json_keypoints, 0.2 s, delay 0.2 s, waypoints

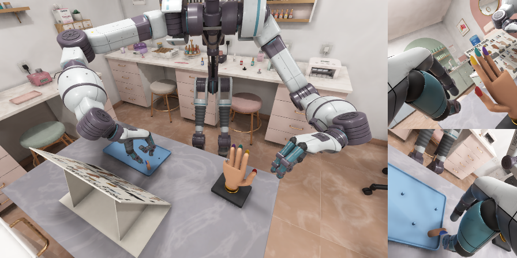R 634 -255 93, 14 16 -98, -78 62 0, 18, tips 22 32 153, 23 85 154, 9 54 93. L 748 240 193, 36 -57 -74, -40 63 -67, 10, tips 22 -43 153, 30 -73 155, 6 -73 155. Base. Camera 1125 47 646, -77 -13 -62, -13 99 -6
{"right": {"points": [617.2, -275.1, 209.9, 648.2, -267.2, 92.7, 618.9, -243.8, 92.5], "thumb": [21.8, 31.8, 152.8], "index": [22.9, 85.1, 154.4], "middle": [8.8, 54.4, 93.0]}, "left": {"points": [705.2, 308.3, 282.7, 742.0, 249.7, 183.5, 753.8, 231.1, 203.3], "thumb": [21.8, -43.0, 153.5], "index": [29.6, -73.0, 154.9], "middle": [6.0, -73.3, 154.7]}, "base": [0.0, 0.0, 0.000]}

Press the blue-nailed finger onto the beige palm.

{"right": {"points": [616.4, -275.4, 165.8, 647.2, -266.8, 48.7, 618.4, -244.0, 48.6], "thumb": [21.9, 31.6, 152.8], "index": [22.8, 85.0, 154.4], "middle": [8.7, 54.6, 93.1]}, "left": {"points": [705.1, 308.6, 283.4, 742.1, 250.2, 184.2, 754.2, 231.5, 204.2], "thumb": [21.8, -42.1, 153.5], "index": [29.6, -72.7, 154.9], "middle": [6.0, -73.6, 154.8]}, "base": [0.0, 0.1, 0.000]}
